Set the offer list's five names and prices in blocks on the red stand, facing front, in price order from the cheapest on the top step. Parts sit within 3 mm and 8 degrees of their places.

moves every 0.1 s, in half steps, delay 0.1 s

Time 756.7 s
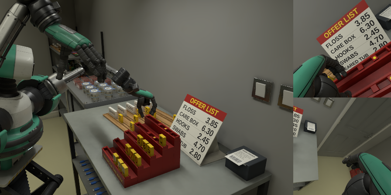C520 R454539407500600500599500487096t515488623i521606624m504606625r487607622l472604602e392556372 L495612518506600502413506451032t515477625i524430625m506430625r490460566l479461560e423568576

L459518601498494505500
L462528597497494504500
L463538595499494503500
L465550589500494504500
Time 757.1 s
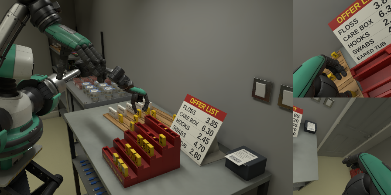C520 R454540407499600500599501487096t515488623i521606624m504606625r487607622l472604602e393556372 L487618539504600500415503448032t515477625i524430625m506430625r490460566l479461560e410576591

L467558584500494504500
L469566581499496503500
L472568577499496503500
L474562567
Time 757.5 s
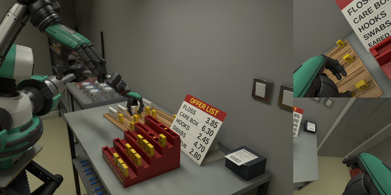C520 R454539407499600500599501487096t515488623i521606624m504606625r487607622l472604602e393556372 L481631556501600499416501445032t515477625i524430625m506430625r490460566l479461560e396587601

L477552555
L485542538
L492530521
L497516508
